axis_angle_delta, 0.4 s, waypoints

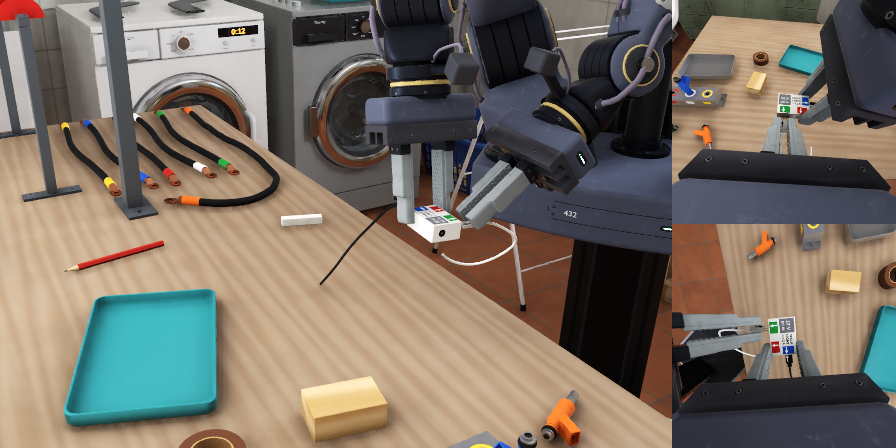R 466 -213 139, 22 15 -96, 74 -67 7, 35. L 458 -161 142, 58 -53 -61, -67 -74 0, 9. Camera 1181 -26 456, -84 -34 -41, -38 93 0

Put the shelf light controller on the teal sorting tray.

right position: 0.0 0.0 0.0; rotation: 0.75 0.49 0.45 0.1; gripper: 0.0
left position: 0.6 -0.5 0.1; rotation: -0.21 -0.72 -0.66 0.7; gripper: 0.0
